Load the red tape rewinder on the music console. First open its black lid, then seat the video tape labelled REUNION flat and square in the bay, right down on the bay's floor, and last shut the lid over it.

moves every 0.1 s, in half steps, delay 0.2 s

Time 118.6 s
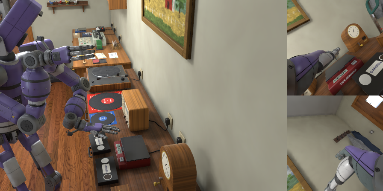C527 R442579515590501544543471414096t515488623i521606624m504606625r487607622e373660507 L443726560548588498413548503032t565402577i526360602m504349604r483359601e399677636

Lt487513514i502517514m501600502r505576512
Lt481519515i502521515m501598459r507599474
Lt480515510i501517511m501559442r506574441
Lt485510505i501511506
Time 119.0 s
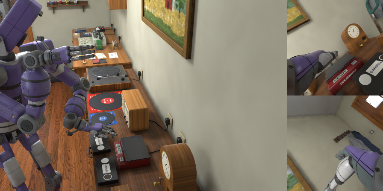C527 R442579515590501544543471414096t515488623i521606624m504606625r487607622e373660507 L443726560548588498413548503000t551408588i528372612m505427622r486411620e399677636

Lt493504501i500507503m500502487
Lt498503500m500500493r500499493
L500504500m500499495
L506530500501502498500i500502500m500499496
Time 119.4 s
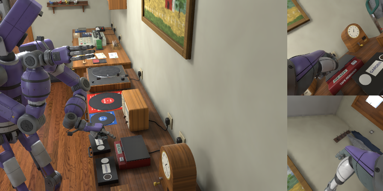C527 R442579515590501545543471414096t515488623i521606624m504606625r487607622e373660507 L443726560548588498413548503000t533420595i529386620m506461569r490463560e399677636

L514560502501502496500t500501500m500499498
L518576503502500494500
L516576502e491520473
L514566502499500496500e494518474
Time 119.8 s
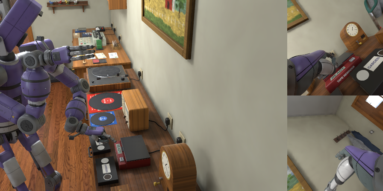C527 R442579515590501544543471414096t515488623i521606624m504606625r487607622e373660507 L445734561550587498413550504000t533422595i529390621m506460564r490463558e398678634

L514552502499500496500
L512536501
L512520501
L514508504
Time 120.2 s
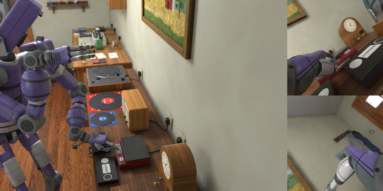C527 R442579515590501544543471414096t515488623i521606624m504606625r487607622e373660507 L448747561553585498415553504000t533422595i529390621m506460564r490463558e396683629

L515498504
L511488505
L506480502
L506472502
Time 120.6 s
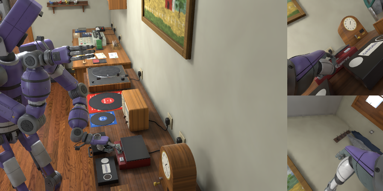C527 R442579515590501545543471414096t515488623i521606624m504606625r487607622e373660507 L451748561553585498415553504000t533422595i529390621m506460564r490463558e396683628

L510462503i499500500
L517452505i499497500
L527442507e524472521
L541436511499498502500i499494498e531464523
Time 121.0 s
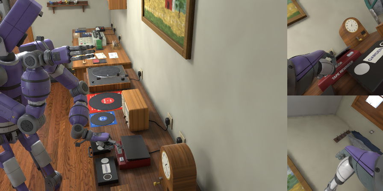C527 R442579515590501545543471414096t515488623i521606624m504606625r487607622e373660507 L452742562552585498415552504000t533422595i529394622m506460564r490463558e398681631

L553430512499500504500
L564432515500500506500i500496498
L576434518500500506500i500497499
L580446519500500508500
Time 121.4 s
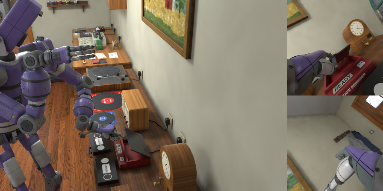C527 R442579515590501545543471414096t515488623i521606624m504606625r487607622e373660507 L461729564551586498414551504000t533422595i528390621m506460564r490463558e403674635

L580460519500500508500
L572474519500500506500
L564482517501500504500i501500500e523476500
L552490514e517480496
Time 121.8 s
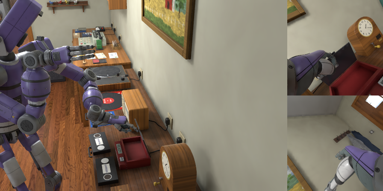C527 R442579515590501544543471414096t515488623i521606624m504606625r487607622e373660507 L477718568546589498411546504000t533422595i528388621m506460564r490463558e410666639

L541494511499500502500i501501500
L523498506i500501500
L508502502
hold
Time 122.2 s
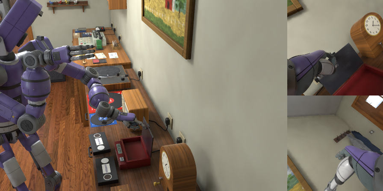C527 R442579515590501544543471414096t515488623i521606624m504606625r487607622e373660507 L487716570544590498410544504000t533422595i529390621m506460564r490463558e413661638

hold
L469500494
L437500490499498502500
L415506494499496504500
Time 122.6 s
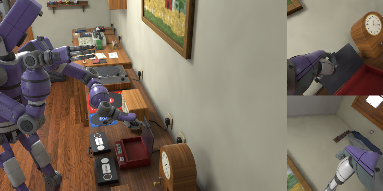C527 R442579515590501544543471414096t515488623i521606624m504606625r487607622e373660507 L487716570544590498410544504000t533422595i529390621m506460564r490463558e413661638

L410510504497492505500
L407518515495486511500e481508518
L411522526494482515500
L411526533494480517500
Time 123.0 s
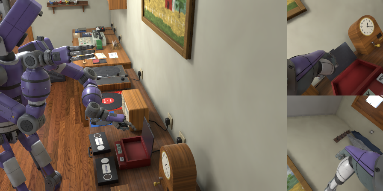C527 R442579515590501545543471414096t515488623i521606624m504606625r487607622e373660507 L469718570541591498409541499000t533422595i529390621m506460564r490463558e409664641

L412528535494480517500
L414528536494480517500
L412530535494480517500e477506519
L417528534494482515500
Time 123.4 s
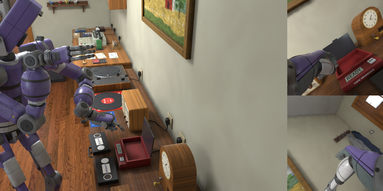C527 R442579515590501545543471414096t515488623i521606624m504606625r487607622e373660507 L450723577531595498406530485000t533422595i529390621m506460564r490463558e404665646

L426524530495482513500
L440518526497486512500
L449516520497488512500
L470510511
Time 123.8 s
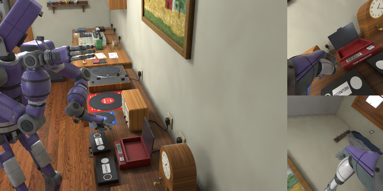C527 R442579515590501545543471414096t515488623i521606624m504606625r487607622e373660507 L433729583521598497406520471000t533422595i529390621m506460564r490463558e399666650

hold
hold
hold
Lt500502503i499499500m500500501
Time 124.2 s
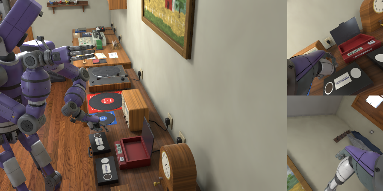C527 R442579515590501545543471414096t515488623i521606624m504606625r487607622e373660507 L427731585518598497407516467000t533422595i529390621m506460564r490463558e396667651

Lt500518518i498494497m500499514r500501506
Lt495559532i495487491m499480540r499496529
Lt487595518i493487490m499440549r497463554
Lt484590498i494486489m499419532r495422545
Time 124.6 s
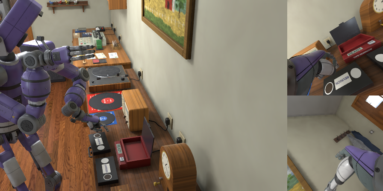C527 R442579515590501545543471414096t515488623i521606624m504606625r487607622e373660507 L428731585517598497407516468000t533431605i528386620m506460572r490464562e396667651

Lt487559485m499433507r497410516
Lt493529484i499495496r500438492
Lt497512491m500484493
Lt500505495
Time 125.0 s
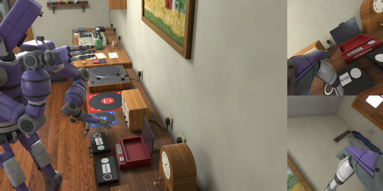C527 R442579515590501545543471414096t515488623i521606624m504606625r487607622e373660507 L428731585517598497407516468096t517528613i521371608m504380613r486383612e396667651

Lt501502498
hold
Lt498500499
L504512501501500504500t499495504i500506505m500506505r500506505
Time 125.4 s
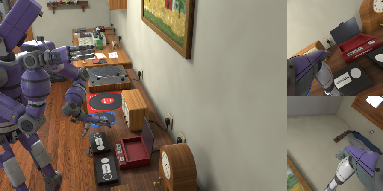C527 R442579515590501545543471414096t515488623i521606624m504606625r487607622e373660507 L428731585517598497407516468096t516536607i521370607m504370608r487370605e396667651

L508532502502500515500t499489508i500511509m500512509r500511509
L512546501505500522500t500488509i500512510m500512510r500512510
L513546499507500522500t500490507i500512509m500512509r500512509e514504485
L510542501506500518500t500494504i500505504m500505504r500505504
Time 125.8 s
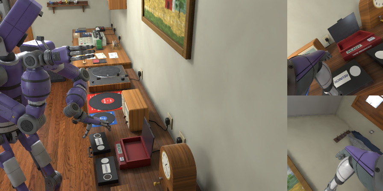C527 R442579515590501544543471414096t515488623i521606624m504606625r487607622e373660507 L428735586511599498406510468096t515530612i521378613m504377615r487377611e397667651

L506538502503500511500t500496503i500505503m500504503r500504502
L502534501t500497502i500502501m500501500
L500532500t500499500i500507503m500504502
L499524502t500505497i500501500m500501500
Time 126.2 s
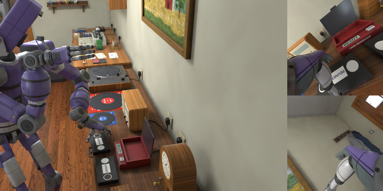C527 R442579515590501544543471414096t515488623i521606624m504606625r487607622e373660507 L430744586500600502405500468096t515521619i521386620m504385621r487385617e398669648

Lt500499500
L500502500t500493502i500502500m500502500
Lt500499500i500498500m500499500
Lt500499500i500499500m500501500
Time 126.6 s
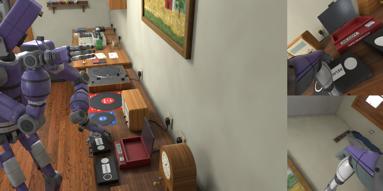C527 R442579515590501544543471414096t515488623i521606624m504606625r487607622e373660507 L430748586500600501405500468096t515521618i521388620m504387621r487386617e397671647

Lt500501501m500501501r500501501
Lt500498502i500506503m500504503r500504503
Lt500496503i500505503r500504503
Lt500494503m500505503r500505503
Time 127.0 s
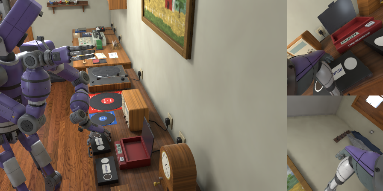C527 R442579515590501545543471414096t515488623i521606624m504606625r487607622e373660507 L430748586500600501405500468096t515519620i521388621m504388622r487386618e397671647

Lt500494502i500505502m500506501r500506502
Lt500493503m500506501r500506501
Lt500499500i500502501m500505500r500505501
Lt500499500i500499500m500501500r500505500
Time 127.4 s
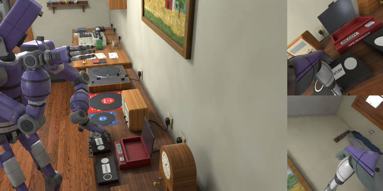C527 R442579515590501545543471414096t515488623i521606624m504606625r487607622e373660507 L430748586500600501405500468096t515513623i521394624m504395625r488393621e397671647

Lt500485504i500507502m500504501
Lt500469505i500516504m500508501r500504501
Lt501460503i500520504m500511501r500506501
Lt501462503
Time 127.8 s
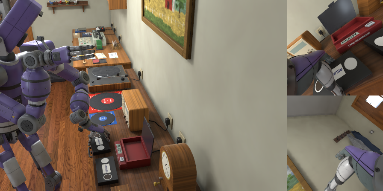C527 R442579515590501545543471414096t515488623i521606624m504606625r487607622e373660507 L430748586500600501405500468096t515512623i521395624m504397625r487397621e397671647

L500492500t501462503i499520504m500512500
L500474500r500507501
L501450498t500462503
L502430499t499462503
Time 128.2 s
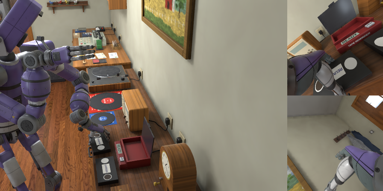C527 R442579515590501545543471414096t515488623i521606624m504606625r487607622e373660507 L430746586499600501405500468096t516511623i521396625m504397625r487397621e397671647

L512424495e522470510
L528426487500502500500
L552444476
L573468465500504500500
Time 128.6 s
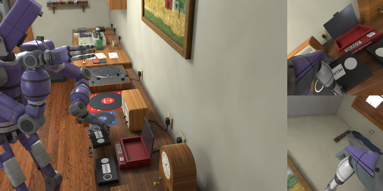C527 R442579515590501545543471414096t515488623i521606624m504606625r487607622e373660507 L431732585500600501405500468096t516511623i520396625m504397625r487397621e400666649

L587490459500504500500
L592498458501506498500
L589502459e531510450
L589502459501504498500t498462503i500519504m501512501r501507501e532506446
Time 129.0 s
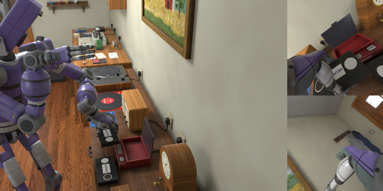C527 R442579515590501544543471414096t515488623i521606624m504606625r487607622e373660507 L447727578500600501404500470096t516511623i520396625m504397625r487397621e406665644

L588502457501504498500e529506443
L590502457499504498500
L585504460499504498500
L577502464501504498500
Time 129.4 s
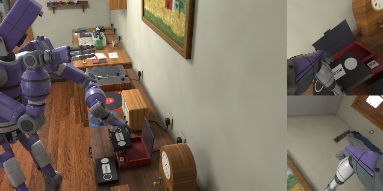C527 R442579515590501544543471414096t515488623i521606624m504606625r487607622e373660507 L466728569501600502404501474096t515511623i521396625m504397625r487397621e412667633

L566500470501504496500
L550500476
L531500485
L514500493
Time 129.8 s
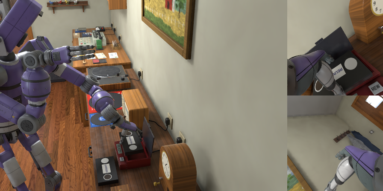C527 R442579515590501544543471414096t515488623i521606624m504606625r487607622e373660507 L481728562501600502403502476096t515511623i521396625m504397625r487397621e417668621

hold
hold
hold
L501510502498502499500
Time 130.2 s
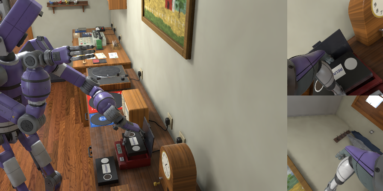C527 R442579515590501544543471414096t515488623i521606624m504606625r487607622e373660507 L484728560502600502403503476096t515511623i521396625m504397625r487397621e418668617

L505522503
L505526503
L502522499498500499500
L500518500t498463503i500518504r501508502
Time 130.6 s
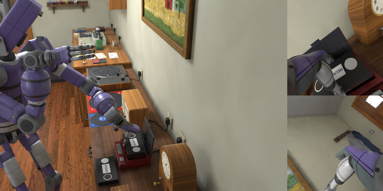C527 R442579515590501545543471414096t515488623i521606624m504606625r487607622e373660507 L484731561502600501403503477096t515511623i521396625m504397625r487397621e417669617

L499518502
L500518500
L500516500
L500508500e504496499
